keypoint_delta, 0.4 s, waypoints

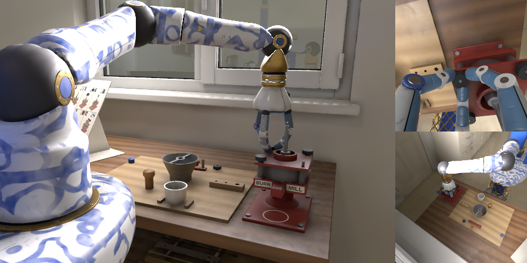R 182 221 789, 0 100 0, 44 0 -90, 18, tips 0 -18 146, 16 6 145, -13 11 145. Camera 352, 0 23 97, 100 0 0

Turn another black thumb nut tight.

R499500500510500487492500513t501519489i474494485m519476483
